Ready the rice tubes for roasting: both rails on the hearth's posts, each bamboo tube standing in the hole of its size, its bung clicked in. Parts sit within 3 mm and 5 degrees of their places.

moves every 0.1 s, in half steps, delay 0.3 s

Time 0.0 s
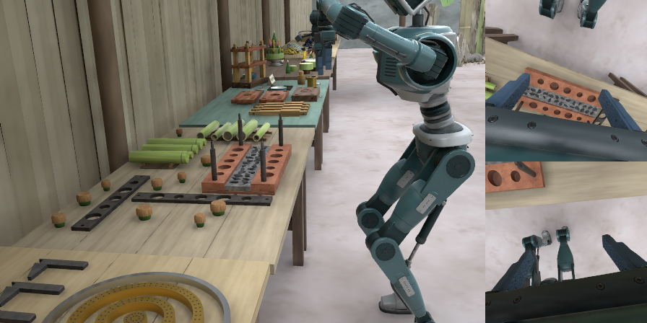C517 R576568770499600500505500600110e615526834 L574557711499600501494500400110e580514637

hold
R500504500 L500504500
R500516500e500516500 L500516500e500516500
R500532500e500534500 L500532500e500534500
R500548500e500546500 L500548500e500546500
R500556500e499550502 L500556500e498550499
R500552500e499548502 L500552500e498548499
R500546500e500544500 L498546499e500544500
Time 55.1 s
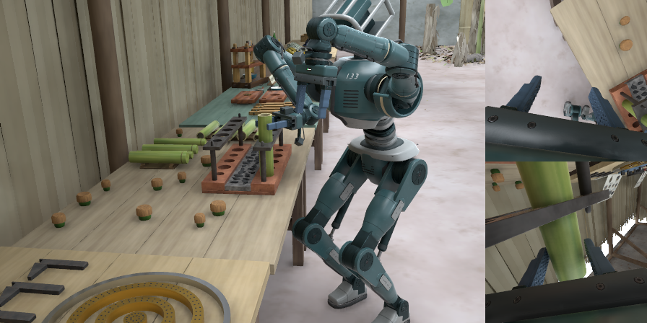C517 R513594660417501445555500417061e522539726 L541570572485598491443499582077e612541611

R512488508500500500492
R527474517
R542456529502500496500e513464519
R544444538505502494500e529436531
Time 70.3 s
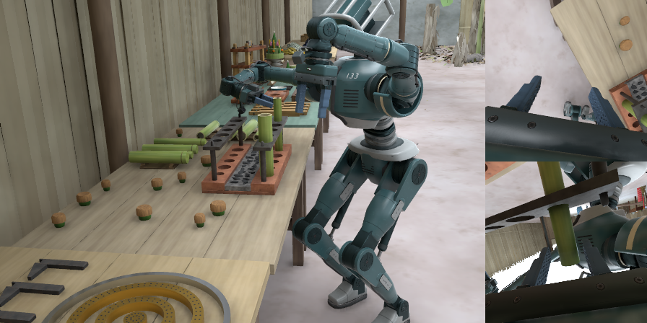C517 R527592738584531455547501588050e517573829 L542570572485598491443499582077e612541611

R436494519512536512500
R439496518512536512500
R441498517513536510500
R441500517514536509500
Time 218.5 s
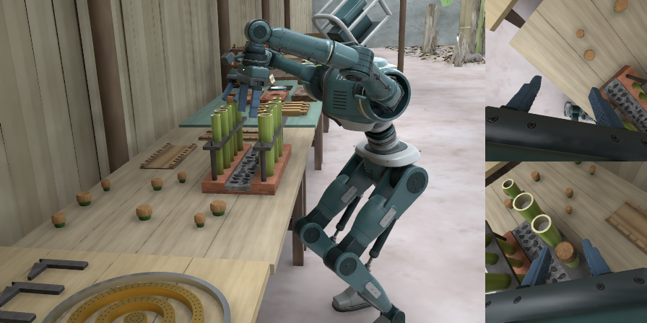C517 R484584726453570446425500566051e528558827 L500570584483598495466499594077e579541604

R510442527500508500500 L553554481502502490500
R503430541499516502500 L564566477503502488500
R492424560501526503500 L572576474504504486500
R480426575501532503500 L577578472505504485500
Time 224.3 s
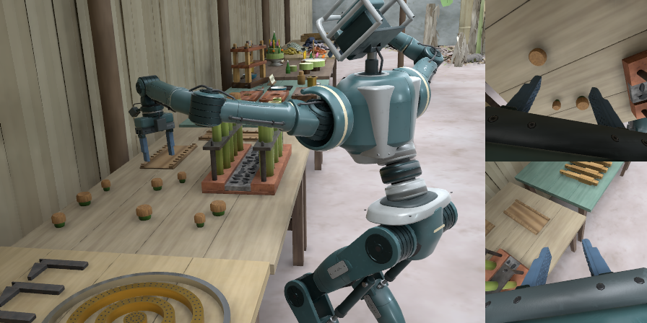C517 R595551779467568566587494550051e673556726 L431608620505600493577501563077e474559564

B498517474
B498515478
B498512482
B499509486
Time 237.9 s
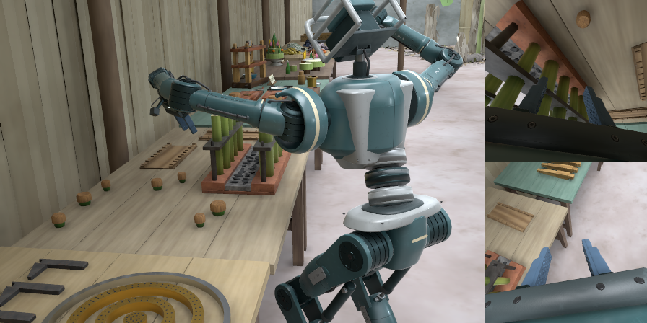C517 R610551765478568570594494535051e679556701 L448607683537590524444501583058e458557601

L475592497504494495500
L481570498502494496500
L487550499
L493526501
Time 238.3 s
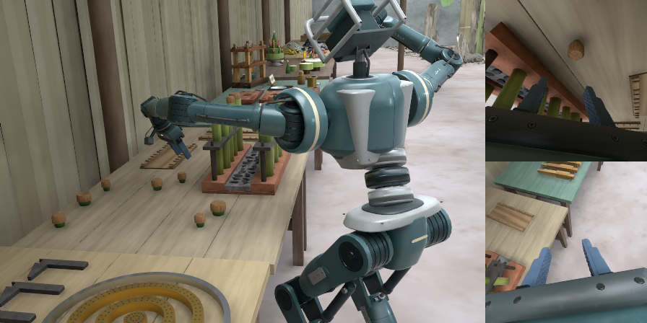C517 R610551766478568570594494535051e679556701 L442628681538588529439500580058e456567599

hold
hold
hold
hold
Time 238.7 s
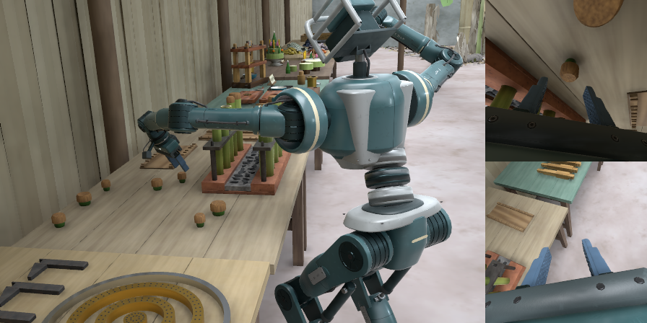C517 R610551765478568570594494535051e679556701 L439637681539587530438501578058e455573601

L500516500502500501500
L499532502
L499542502
L499538502
L500524500
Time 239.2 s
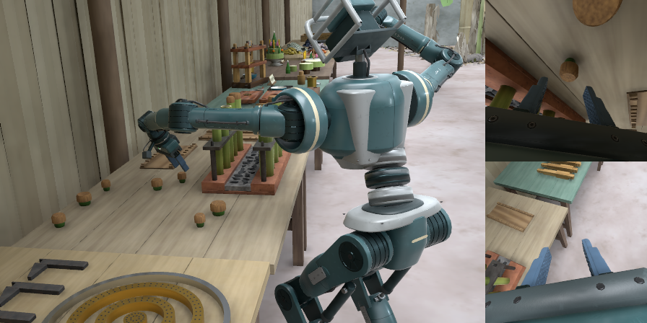C517 R610551765478568570594494535051e679556701 L439638681539587531438500578058e455573601

hold
hold
hold
hold
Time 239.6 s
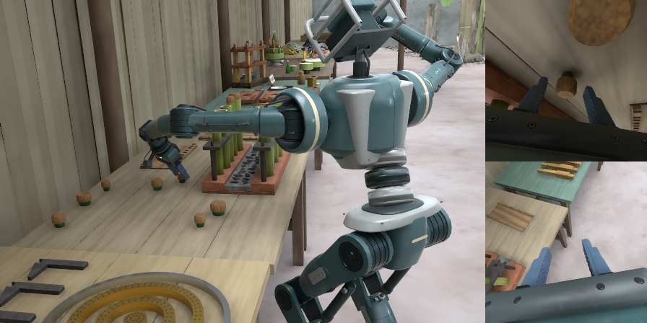C517 R610551766478568570594494535051e679556701 L439645681539587531438500579058e456577602

L499500497500500500460
L498500499500500500460
L500500500500500500460
L502500501500500500460
L500500500500500500463
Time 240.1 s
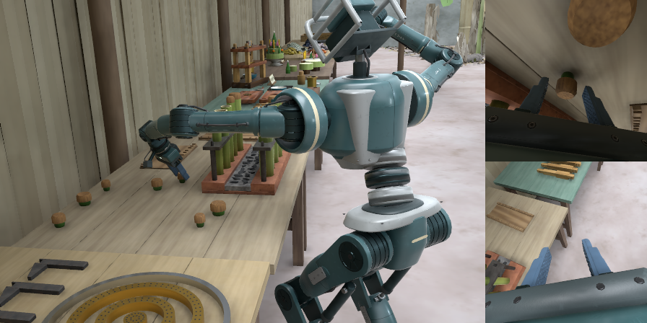C517 R610551766478568570594494535051e679556701 L439645681539587531438500578055e456577602

hold
hold
hold
L500490500
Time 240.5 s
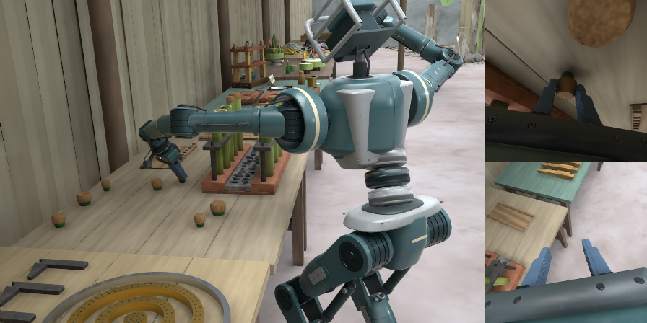C517 R610551765478568570594494535051e679556701 L439645681539587531438500578030e456577602

L500472500
L503448504
L506426510500498500500
L512410517
L516402523500496500500
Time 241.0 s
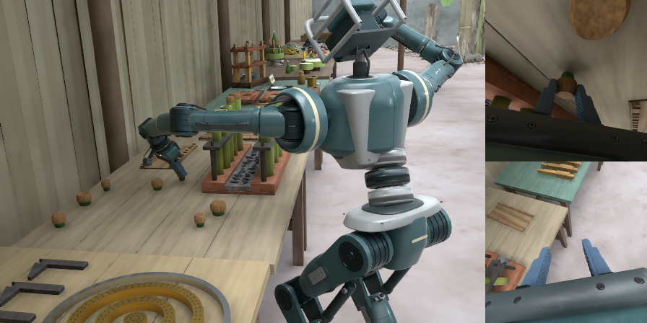C517 R610551766478568570594494535051e679556701 L439642681539587531438500578030e456576602

L521400530
L527402532500496500500e511450514
L534404536500496500500
L539406538500496500500
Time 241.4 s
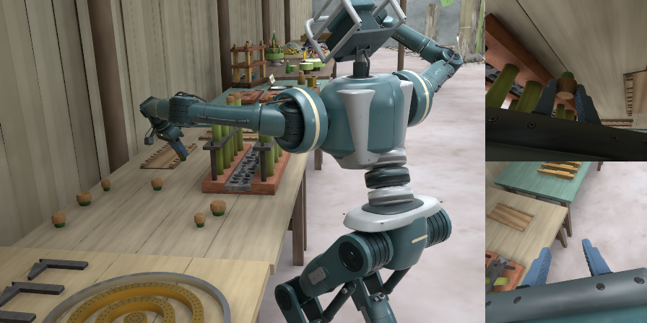C517 R610551766478568570594494535051e679556701 L442623685538587532436499577030e456568601

L544410538500496500500
L547412540500496500500
L556416542500496500500
L561422544500496500500
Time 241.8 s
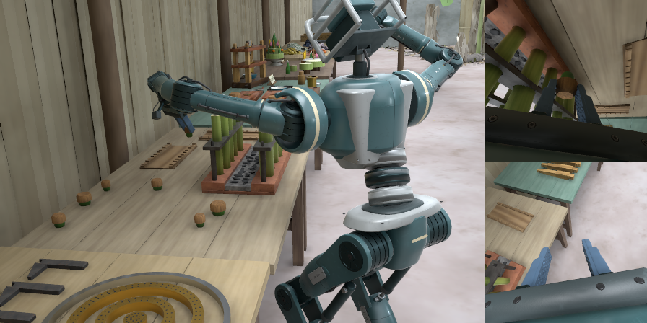C517 R610551765478568570594494535051e679556701 L449603693537587533434499575030e458558605

L565430544500494500500
L571434547
L577442547501496498500
L583450548501496498500
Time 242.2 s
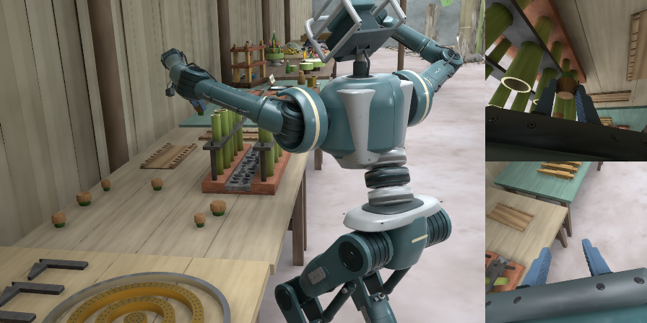C517 R610551766478568570594494535051e679556701 L459588700535587534432499573030e463550611

L587460545501494498500
L591468545500496500500
L593478546500496500500
L598488546500496500500e543476536
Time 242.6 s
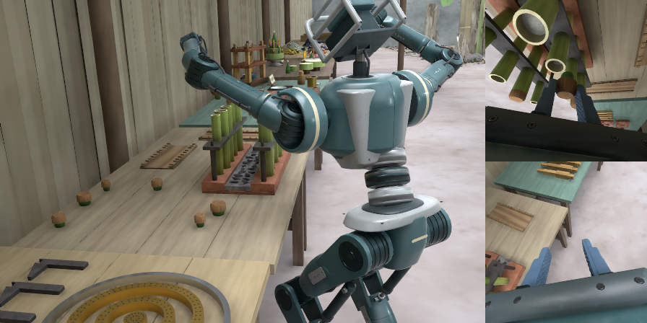C517 R610551765478568570594494535051e679556701 L477575712535587536429499570030e469544619

L598496546500496500500
L597502543500496500500
L596510545501496498500
L596518545
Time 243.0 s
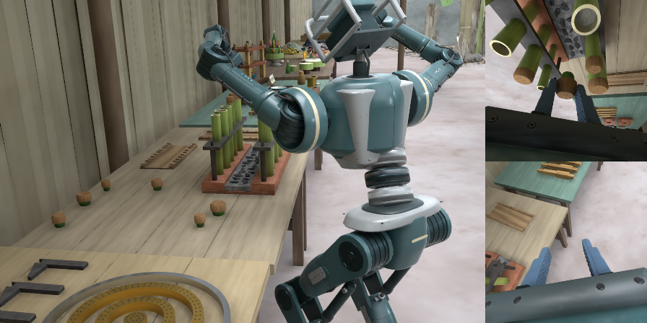C517 R610551766478568570594494535051e679556701 L497571721533587536427499568030e477539626

L591524545502498501500
L583526544
L569524537
L551520528
